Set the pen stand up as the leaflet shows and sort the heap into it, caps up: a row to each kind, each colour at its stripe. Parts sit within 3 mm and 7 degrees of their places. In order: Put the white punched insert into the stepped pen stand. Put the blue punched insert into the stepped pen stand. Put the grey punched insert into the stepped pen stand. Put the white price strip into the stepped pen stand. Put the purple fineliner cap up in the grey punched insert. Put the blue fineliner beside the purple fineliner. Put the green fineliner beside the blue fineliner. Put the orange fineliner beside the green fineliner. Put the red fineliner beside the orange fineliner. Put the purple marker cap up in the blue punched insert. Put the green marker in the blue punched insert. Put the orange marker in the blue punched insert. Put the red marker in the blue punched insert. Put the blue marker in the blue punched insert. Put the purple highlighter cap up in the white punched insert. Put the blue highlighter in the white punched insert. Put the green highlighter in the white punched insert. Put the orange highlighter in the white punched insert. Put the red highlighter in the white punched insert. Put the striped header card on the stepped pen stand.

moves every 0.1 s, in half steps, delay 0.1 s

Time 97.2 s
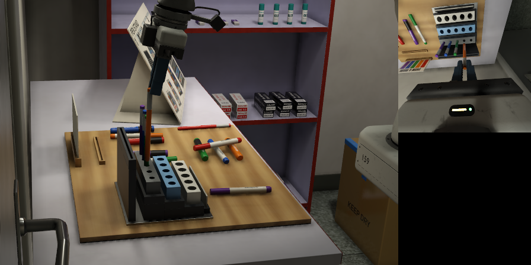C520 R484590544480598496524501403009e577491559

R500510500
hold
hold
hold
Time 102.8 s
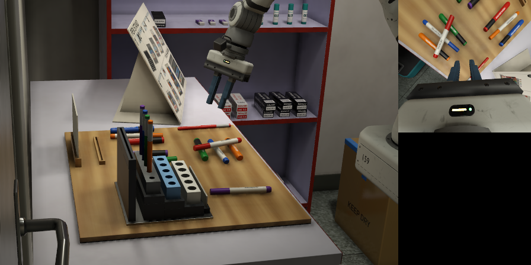C520 R517629647471594485416482551023e578504614

R515522549490536497500
R514522547490536497500
R512522541490536497500
R509520538492536496500
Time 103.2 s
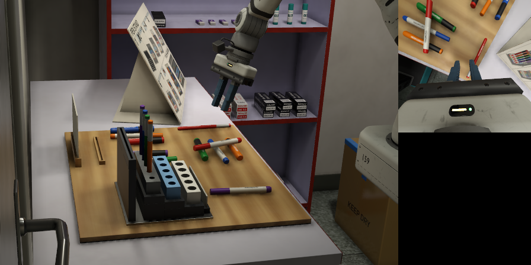C520 R521634658469594487433488574023e579509621

R508520534492538496500
R508520529492536499500
R508518524492532499500
R507516519493530498500
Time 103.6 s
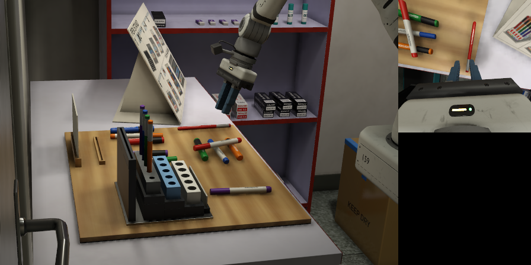C520 R523639665467594489456495590023e579513625

R504516512495524496500
R502514506496516498500
R501508504
R500502503500502500500
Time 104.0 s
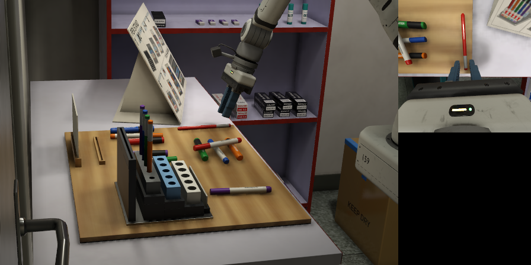C520 R523642667467594490470499595023e579515627

hold
hold
R499518498
R500536497
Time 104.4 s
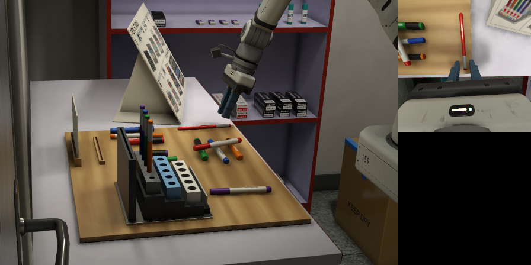C520 R523644667467594491471499596023e578516628

R500538500
R500526500500500500477
R502514499
R500506500
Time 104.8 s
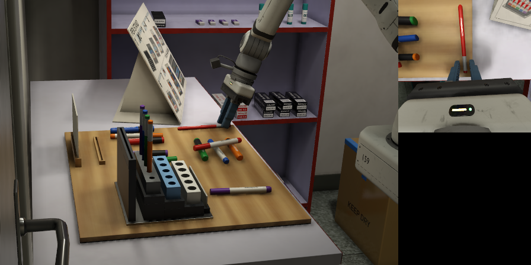C520 R523650667467594490471499596021e576520630

hold
hold
hold
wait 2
R500486497506496501500
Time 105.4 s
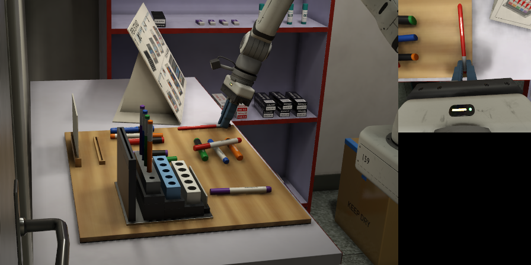C520 R523650667467594491471499596009e576520630

R500470493510490500500
R500462487517482499500
R501464479522476499500
R502468473523472497500
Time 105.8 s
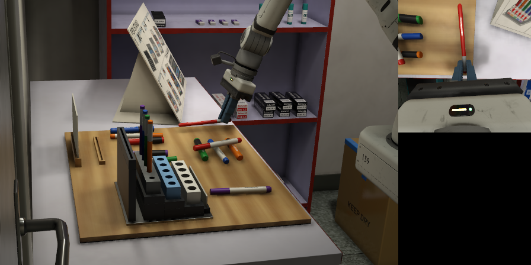C520 R523645666467594495463492593009e577515626

R501470469522472496500
R502472463522472496500
R501470459522470496500
R501470456520470497500
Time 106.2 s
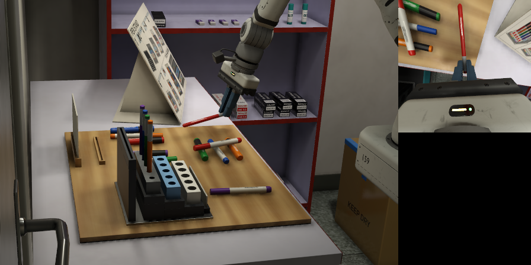C520 R524637658470595507442476578009e578505614

R499472453520470497500
R499472450520470497500
R497472447519470498500
R497472447517468499500
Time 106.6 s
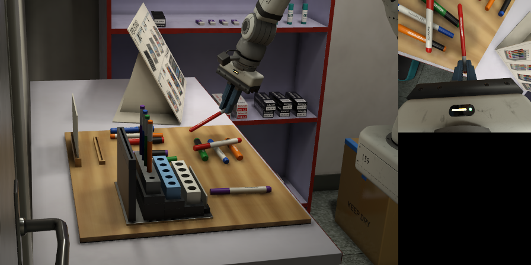C520 R523631647470594515426467558009e580498604

R496474445517468499500
R494474444517468499500
R493472442518468501500
R492474441518468501500
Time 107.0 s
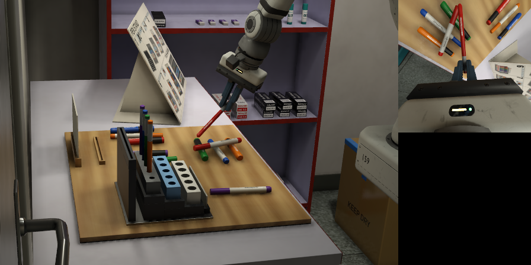C520 R522625635466592520414461533009e583492594

R492474441517468502500
R489474440517468502500
R488474441515468503500
R485476441515468503500
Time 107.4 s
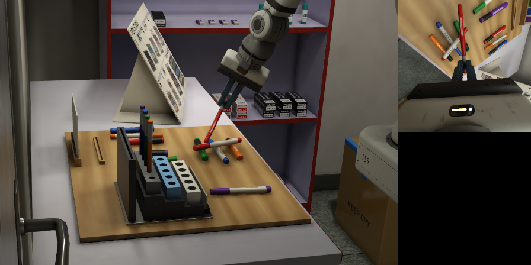C520 R520620622459588523410457506009e587488585

R484476439516468505500
R484476439516468505500
R484476439516468505500
R481476439516468508500
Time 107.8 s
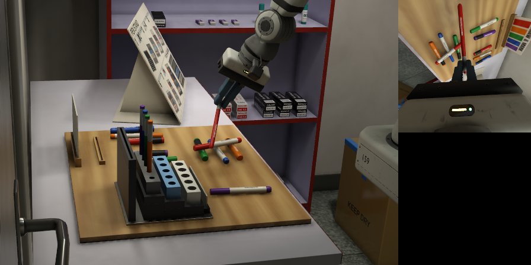C520 R517615609451584524413455479009e590485578

R481476439516468508500
R480476437516468508500
R480478437516468508500
R475478438515468509500
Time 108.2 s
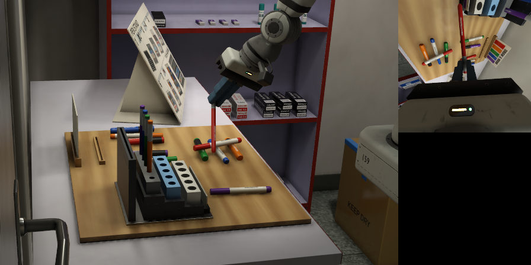C520 R513610595441578521424455453009e593484572

R475480438515468509500
R475480438516468511500
R475480438517468512500
R472480438517468512500
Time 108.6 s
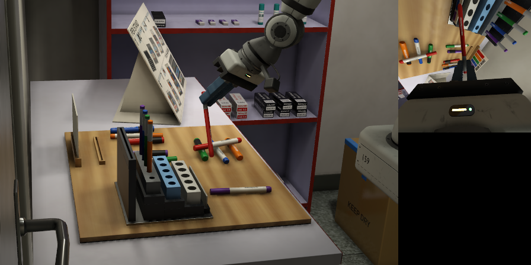C520 R507605581431571515441458431009e594483568

R472480438514470512500
R470480438515470513500
R470482438517470515500
R470484438517470515500
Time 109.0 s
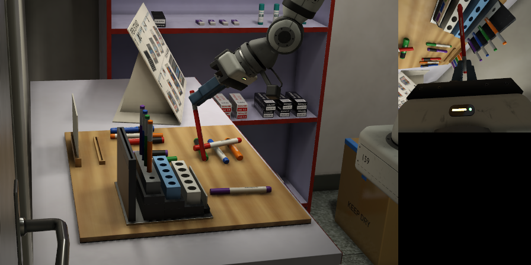C520 R501601568422563507463463415009e592484565

R469482440517470515500
R468482442515472516500
R468486442516472518500
R469488443518472517500
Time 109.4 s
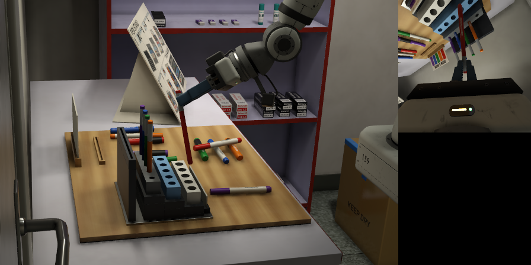C520 R494597555415553496487472405009e588486561

R471490446517474519500
R472490451517474519500
R474494457517474519500
R479498463516478518500
